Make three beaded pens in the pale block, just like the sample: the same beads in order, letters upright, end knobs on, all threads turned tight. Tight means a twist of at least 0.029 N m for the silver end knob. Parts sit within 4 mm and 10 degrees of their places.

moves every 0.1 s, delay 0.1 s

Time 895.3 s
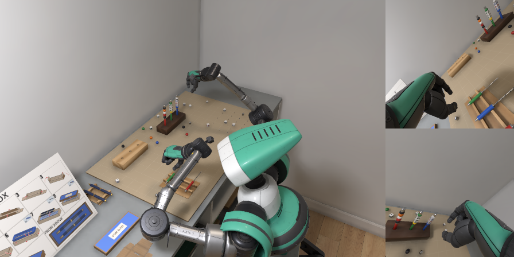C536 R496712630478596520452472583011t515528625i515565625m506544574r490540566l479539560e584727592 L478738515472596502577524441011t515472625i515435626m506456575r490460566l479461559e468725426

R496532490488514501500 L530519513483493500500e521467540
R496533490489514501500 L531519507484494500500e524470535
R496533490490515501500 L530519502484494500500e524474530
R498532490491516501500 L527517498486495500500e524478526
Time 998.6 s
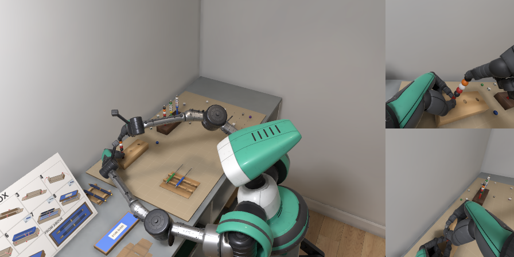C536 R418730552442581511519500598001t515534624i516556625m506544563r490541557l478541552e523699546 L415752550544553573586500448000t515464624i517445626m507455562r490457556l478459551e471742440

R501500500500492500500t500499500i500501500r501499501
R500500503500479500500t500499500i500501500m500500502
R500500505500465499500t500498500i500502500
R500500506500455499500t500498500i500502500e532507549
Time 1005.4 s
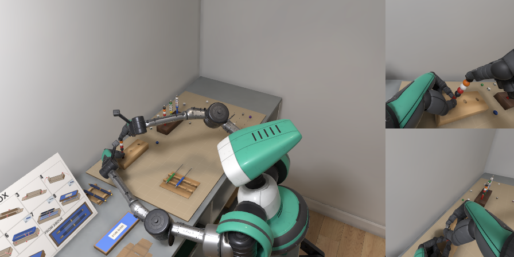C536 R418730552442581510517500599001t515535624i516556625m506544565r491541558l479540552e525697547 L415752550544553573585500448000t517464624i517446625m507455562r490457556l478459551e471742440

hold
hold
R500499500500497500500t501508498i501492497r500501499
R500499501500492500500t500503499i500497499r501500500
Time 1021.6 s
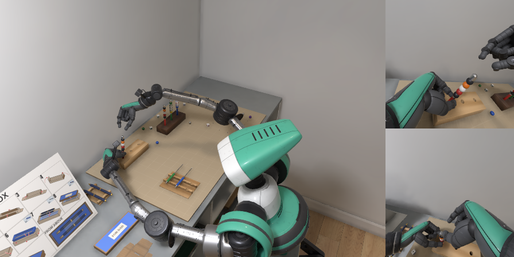C536 R421720558469581450415500552010t515529624i515565625m506543574r490540566l478539559e538709573 L417751551545550574586500448000t515465625i516444626m506457574r491460566l478461560e471744439

L498500499t503476489i505524488m500500497l501500497
Lt503475490i505524489m500500497r500500497l501500497
Lm500500497
Lm500500497r500500497l501500498
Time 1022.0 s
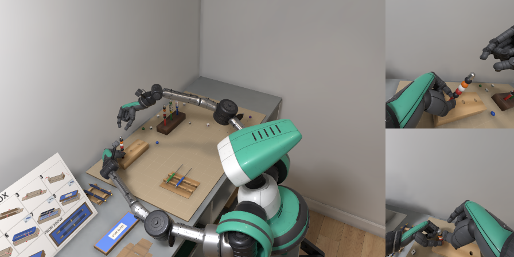C536 R421720558469581450415500552010t515529624i515565625m506543574r490540566l478539559e538709573 L416751551545550574585500448000t515464624i516445625m506457570r490460562l479461556e471744440

Li505524488m500500497r500500497l500500498
L500500499
R500501499 Lt503476490m500500497r500499497l500500498
R498506493
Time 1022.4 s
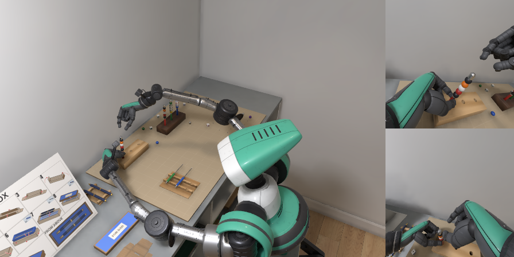C536 R421720558469581450415500552010t515529624i515565625m506543574r490540566l478539559e538709573 L416751551545550574585500448000t515464624i516445625m506456567r490460560l479461554e471744440

R495513488 Lm500500497r500499498l500499498
R495517486e497500499
R496517488
R498514494 Lm500499498r500499499l500499499
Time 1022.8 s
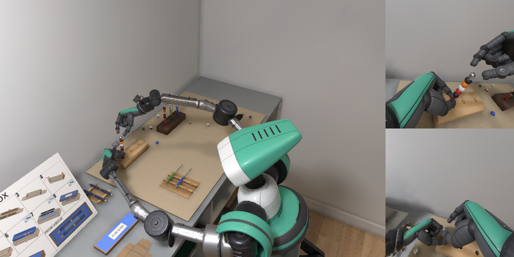C536 R419726553470581450415500552010t515529624i515565625m506543574r490540566l478539559e537710573 L416751550545550574585500448000t515464624i516445625m506456564r490459557l478460552e471744439

R500511499
R500506500
R500502500 Lr499499499l500499499
hold
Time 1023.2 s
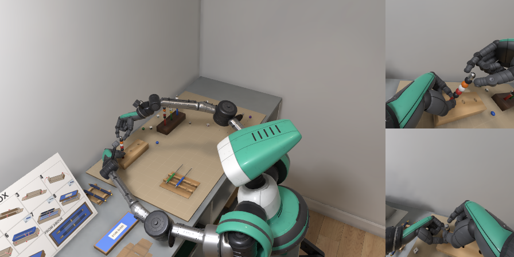C536 R419730552469581450415500552010t515529624i515565625m506543574r490540566l478539559e537711573 L416751550545550574585500448000t515464624i516445625m506455563r490458556l478459551e471744439

hold
hold
R500499499t501504500i501495500
R500499498
Rt500504500i500495500
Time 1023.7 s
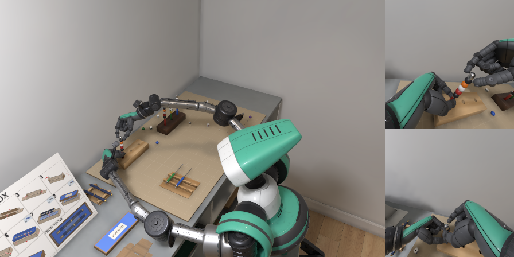C536 R419730552469581450415500552008t515531624i515563626m506543574r490540566l478539559e537711573 L416751550545550574585500448000t515464624i516445625m506455563r489458556l478458551e471744439

R501500499500501500500t500503500i500495500
R501500500t500503500i501495500
R501499500500503500500t500503500i501494500
R501499499500511500500t500499500i500498499
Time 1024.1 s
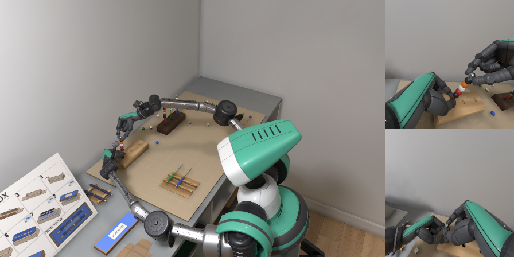C536 R419730552469581450416500554002t515534624i516558626m506543574r490540566l478539559e538711574 L416751550545550574585500448000t515464624i516445625m506455563r489458556l478458551e471744439

R502500498500521500500t500504499i500494498m500500499r500500499l501500499
R503500497500530500500t501508497i501491496m500500497r500500497l501500497
R503500496500537500500i501492497e496473480
R502499496500537500500t501509497m500500497r500500497e490475474 Le500496500
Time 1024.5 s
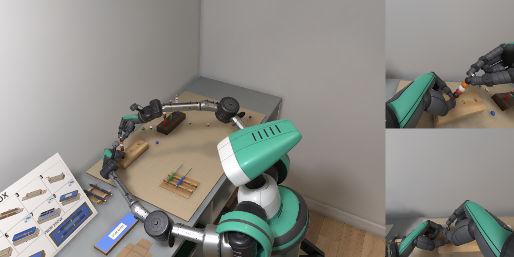C536 R419730551453581464439501580001t515534624i516556625m506543572r490540564l479539558e539705572 L416751550545550574585500448000t515464624i516445625m506455563r489458556l478458551e471744439

R502499497501531500500t501508498i501492498m500500497r500500497l501500498e485482473
R501499498501519500500m500500497l501501498
Rm500500497r500500497l500501498
Rm500500497r500501497l500500498
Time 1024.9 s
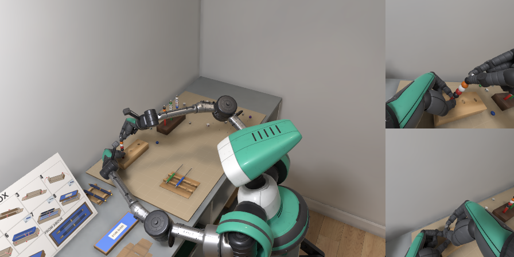C536 R419730551443581484473500596001t515534624i516556626m506544569r490540561l479540555e535698562 L416751550545550574585500448000t515464624i516445625m506455563r489458556l478458551e471743439

hold
R501499499500502500500m500500497r500501497l500501498
R501499498500514500500
R501499497500528500500
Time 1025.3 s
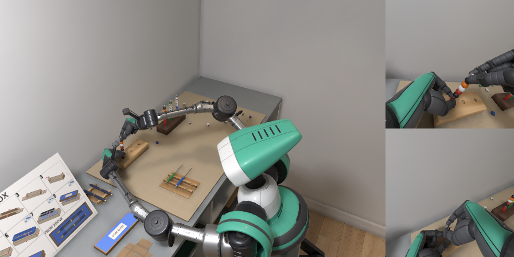C536 R419730552443581486477500597001t515534624i516556626m506544565r490541558l478541553e535697562 L416751550545550574585500448000t515464624i516445625m506455563r489458556l478458551e471743439

R500500495500534500500m500501498r500501499l500501498
R499500494500532500500e470504454
R500499496500521500500
hold
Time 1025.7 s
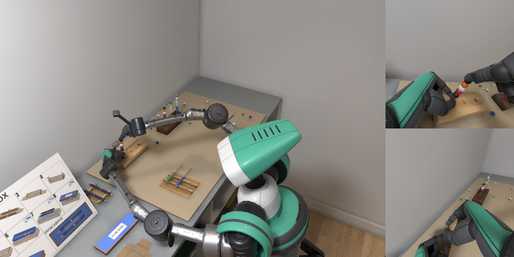C536 R419730551442581513522500598001t515534624i516556626m506545563r490542556l478542551e524698546 L416751550545550574585500448000t515464624i516445625m506455563r489458556l478458551e471743439

hold
hold
R500499500500498500500t502507498i501494498r500501499
R500499500500494500500t500502499i500498499r500501500
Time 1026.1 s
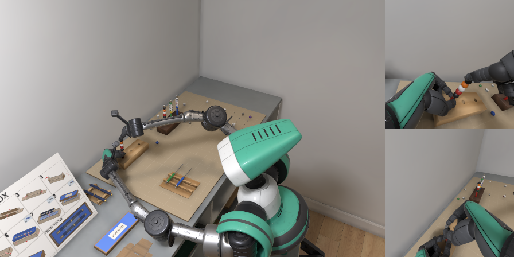C536 R419730551443581514524500597001t515534624i516556626m506545563r490542556l478542551e522698543 L416751550545550574585500448000t515464624i516445625m506455563r489458556l478458551e471743439

R501499502500483500500t500499500i500501500r500499500
R501499504500473500500t500499500i500501500r500499500
R501500505500465500500t500498500i500502500e529499543
R499500504500460500500t500498500i500503500e530507544
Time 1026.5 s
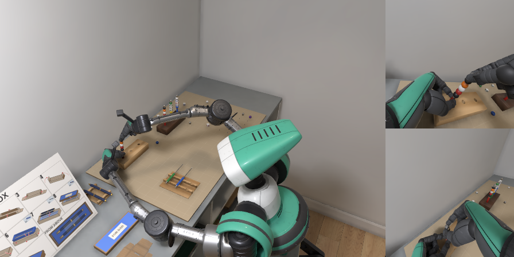C536 R419730551441581497495500600004t515532624i516558626m506545563r490542556l478542551e528697553 L416751550545550574585500448000t515464624i516445625m506455563r489458556l478458551e471743439

R499500503500457500500t500495500i499507500m500500502r500500502l500499501e526515541
R498500504500456499500t500497500m500501504r500500504l501497503
R497500504499457500500t500499500i499504500m500500505r500499503l500499504
R497499504499459501500m500497505r500499506l501498504
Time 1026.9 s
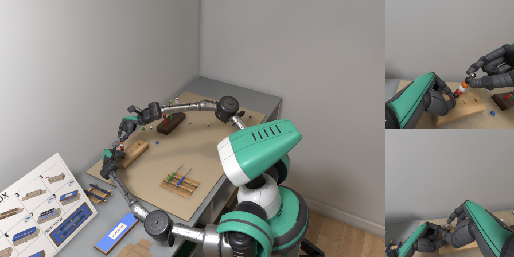C536 R419730551456582463437500577011t515528624i515564626m506545566r490542559l478540552e538702569 L416751550545550574586500448000t515464624i516445625m506455563r489458556l478458551e471743439

R497500504500464501500m500498506r500500504l500499505
R497500503500470501500r500500504
R498500501499482501500m500501504l500500503
Rr500500502
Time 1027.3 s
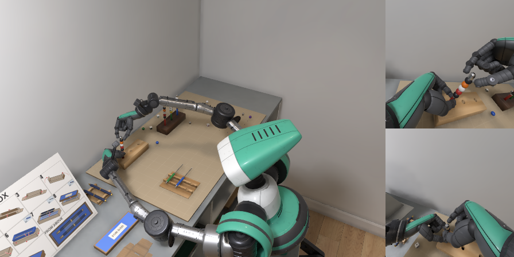C536 R418730552477581446408500538010t515529624i515565626m507543572r490541564l478539558e535714573 L416751550545550574586500448000t515464624i516445625m506455563r489458556l478458551e471743439

R500499499500499500500l501500502
Rr500499502
hold
hold
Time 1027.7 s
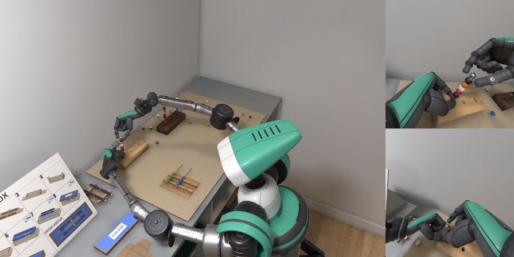C536 R418730552479581445407500536010t515529624i515565626m507544574r490540566l479539560e534715572 L416751550545550574585500448000t515464624i516445625m506455563r489458556l478458551e471743439

hold
Rt500504500i501493499
R501499499500501500500e504497501
Rt500504500i501494500e504494501
R501499500500501500500t500504500i500496500
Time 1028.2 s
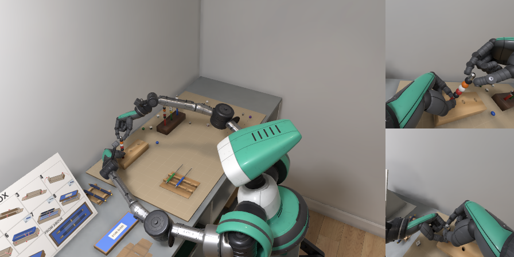C536 R419730551478581445407500537004t515532624i516559625m507544574r490540566l479539560e534714572 L416751550545550574585500448000t515464624i516446625m506455563r489458556l478458551e471743439

R500500500500502500500i500501500
R500500500500504500500t500499500i500499500 Lt504475489i505523489r500499500
R502499499500513500500t500503499i501495499r500500499l500500499
R503499499500524500500t501507498i502489497m500500497r500500497l500500497
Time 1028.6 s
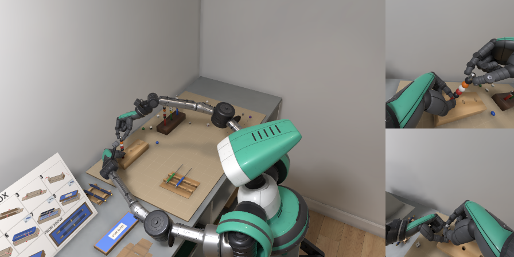C536 R418730551475581447409500542003t515533624i516559626m507544574r490540566l479539560e535713572 L416751550545550574585500448000t515464624i516446625m506455563r490457556l478458551e471743439

R504500497500533500500l501500497
R504500496500537500500t501509498i501491497m500500497r500500497
R503499496500534500500m500500497r500500497l501501497
R501499497500527500500m500500497
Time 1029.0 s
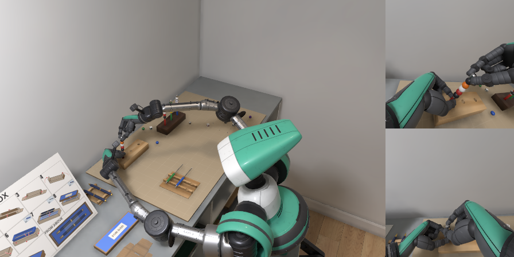C536 R419730551453581464440500580001t515535624i516557625m507544571r491540563l480539557e540704571 L416751550545550574585500448000t515464624i516446625m506455563r490457556l478458551e471743439

R501500499500516500500m500500497r500500497
Rt501507498i501493498m500500497r499500497l500500498
Rt501504499i501495499m500500497
Rt501503499i501496499r499501499l500501499
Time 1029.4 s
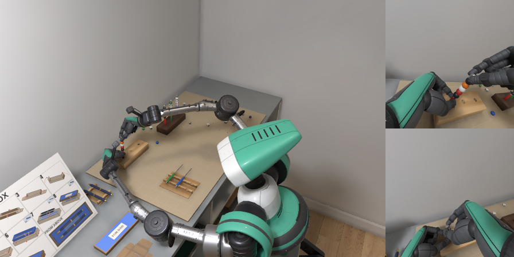C536 R419730551447581474457500590001t515535624i516557626m507544567r490540559l479540554e538700567 L416751550545550574585500448000t515464624i516446625m506455563r490457556l478458551e471743439

Rm499500500r500502500l500501500
Rm500500501r500502501l500501501
R500500499
hold
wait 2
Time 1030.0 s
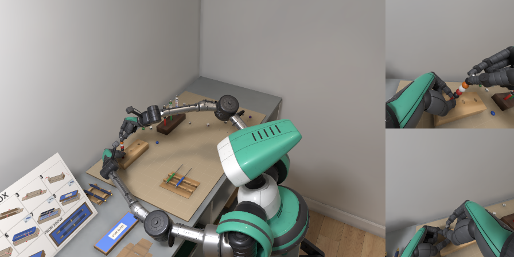C536 R419730551447581474456500590001t515534624i516557626m507544567r490542560l478541554e538700567 L416751550545550574585500448000t515464624i516446625m506455563r490457556l478458551e471743439

R500500498500515500500e492490484
R501500497500529500500
R501499494501535500500
R500499495500533500500t500505499i500494498m500500501
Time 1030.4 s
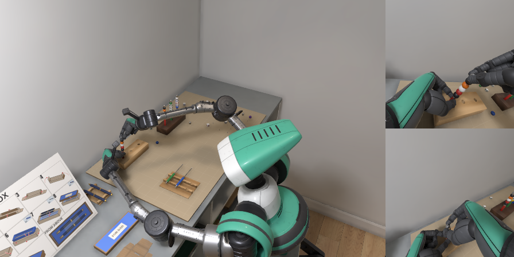C536 R419730551442581489482500598001t515534624i516557626m507544567r490542560l478541554e534697561 L416751550545550574585500448000t515464624i516446625m506455563r490457556l478458551e471743439

R500499498500521500500
Rt501506498i501493497m500500499r500500499l500500499
Rt501505498i501495498
Rm500500499
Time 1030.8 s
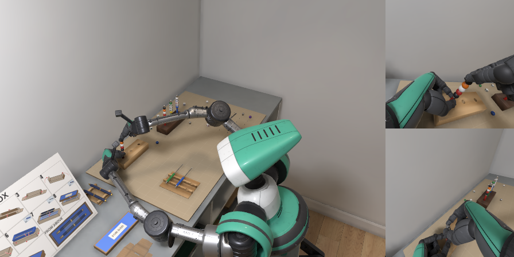C536 R419730551441581504507500600001t515534624i516557625m507544567r490542559l478541554e527697550 L416751550545550574585500448000t515464624i516446625m506455563r490457556l478458551e471743439

Rt501505499
hold
R501499499
R501498499
hold
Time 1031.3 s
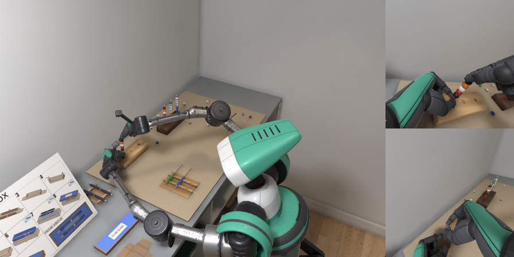C536 R419730551441581504507500600001t515535624i516557625m507544566r490542559l478541553e527697550 L416751550545550574585500448000t515464624i516446625m506455563r490457556l478458551e471743439

hold
Rt500504499i500495499
R501499500m500500501r500500501l501500501
R501499500500499500500t500502499i500498499e502497500
R501499500500496500500t501500500i500500499m500500499r500500499l499500500e504496503
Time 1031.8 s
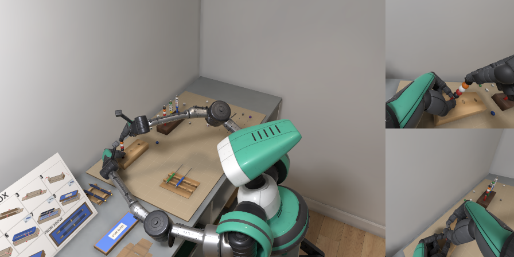C536 R419730551441581504507500600001t515535624i516557626m507544567r490542559l479541554e527696550 L416751550545550574585500448000t515464624i516446625m506455563r490457556l478458551e471743439

R500499501500486500500t500499500i500501500m500500499r500500499l499500499e512497516
R500500504500473500500t500498500i500501500l500500499
R500500505500462500500t500497500i500502500
R499501505500457500500t500497500i500503500
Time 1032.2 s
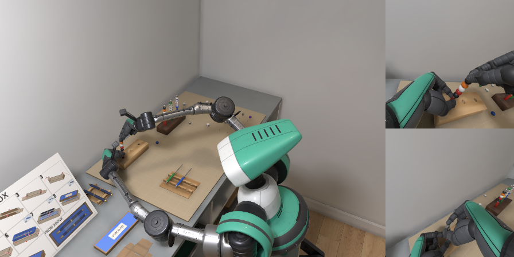C536 R419730551443581488479500598004t515533624i516559626m507544566r490541559l478541553e532696557 L416751550545550574585500448000t515464624i516446625m506455563r490457556l478458551e471743439

R498501504500456500500t500497500i500504500e518522534
R497500504500457500500e509525524
R497499504500461501500m500500502r500500502l500500501
R497500504499467501500r500500503
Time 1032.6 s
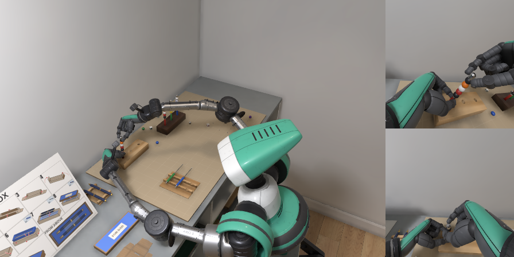C536 R419730551462582456425500566009t515530624i516563626m507544566r490541559l478541553e539704571 L416751550545550574586500448000t515464624i516445625m506455563r490457556l478458551e471743439

R498499503499476501500i499501500r500500504l500500502
R499500501500488501500m499500502l501498503
Rl501498503
Rm500500502r500500502l501499504
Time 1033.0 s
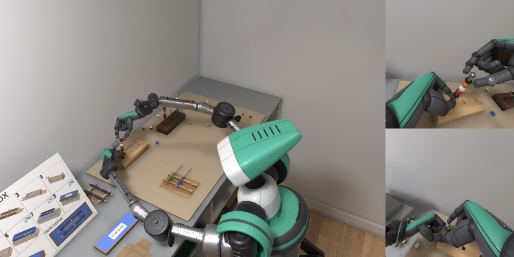C536 R418730551475581447409500542009t515530624i515564626m506544569r490541563l479540556e536713573 L416751550545550574585500448000t516464624i516445625m506455563r490457556l478458551e471743439

Rm500500502l500500502
Rm500500502r500500502l500500502
Rm500500502r500499501
R501500500m500500502r500499501
Rm500500502r500499501
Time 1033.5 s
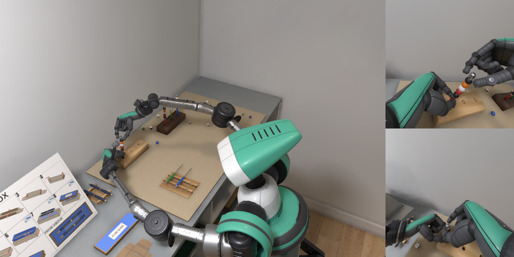C536 R418730551475581447409500542009t515530624i515564626m506544571r490541565l479539559e536713573 L416751550545550574585500448000t516464624i516445625m506455563r490457556l478458551e471743439

Rm500500502
Rm500500502
hold
Rt500502500i501497500
R500499500t500505500i501494500
R500498500499500499500
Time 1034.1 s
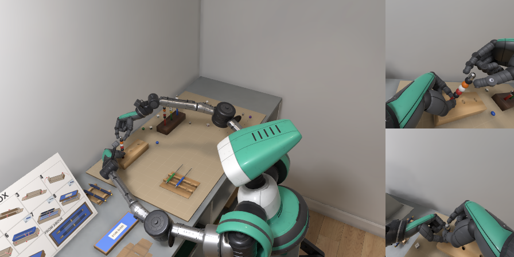C536 R419730552475581447409500542009t515530624i515564626m507544574r490540566l479539559e536713573 L416751550545550574585500448000t516464624i516445625m506455563r490457556l478458551e471743439

Rt499504500i500494500
R501499500500501500500t499504500i500494500
R501500500500502500500t500501500i500498500
R501500500500503500500t501504499i501495498m500500499r500500499
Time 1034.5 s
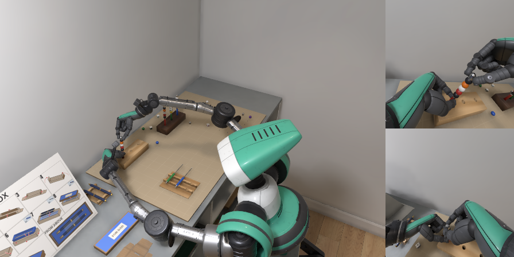C536 R419730551475581446409501542002t515534625i516558626m507544574r490540566l479539559e536713573 L416751550545550574585500448000t516464624i516446625m506455563r490457556l478458551e471743439

R501500499500511500500t501509497i502491496m500500497r500500497l500500498
R502500499500521500500l501500497e511481500
R503499497500531500500t501509497i502490497m500500497r500500497
R504499496501537500500i501490497m500500497r500500497l501501497
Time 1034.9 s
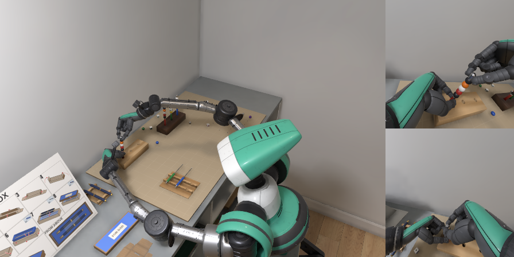C536 R419730552467581451418501557000t515535624i516557626m507544572r490540564l479539558e539709573 L416751550545550574585500448000t516464624i516446625m506455563r490457556l478458551e471743439

R503499496501536500500m500500497r500500497
R502499497500530500500m500500497r500500497l500500498
R501499499500519500500m500500497r500500497l500500498e493488484
hold
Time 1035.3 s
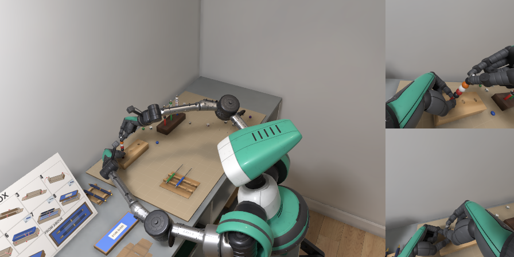C536 R419730551447581474456501590000t515535624i516557626m507544568r490540560l479540555e538699566 L416751550545550574585500448000t515464624i516446625m506455563r490457556l478458551e471743439

Rm500500497r500501498l500501498
hold
R500499499500501500500m500500497r499501498l500501498
R501499497500513500500
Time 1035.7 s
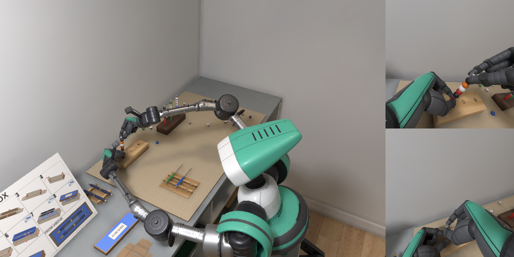C536 R419730552446581477462500592000t515535624i516557626m507544565r491541558l479540552e537697564 L416751551545550574585500448000t515464624i516446625m506455563r490457556l478458551e471743439

R501499496500527500500
R501499495500533500500m500501499r500502499l500501499e474492461
R500499496500533499500e472500459
R501498497501522500500e479505473
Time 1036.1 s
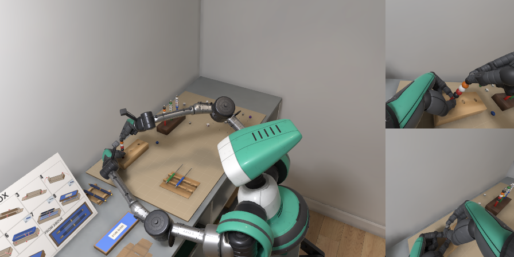C536 R419730551441581495493501600001t515535624i516557626m507544563r490541556l478541551e531695555 L416751550545550574585500448000t515464624i516446625m506455563r490457556l478458551e471743439

R501500499501509500500
R501499501
hold
Rt501507498i501492497
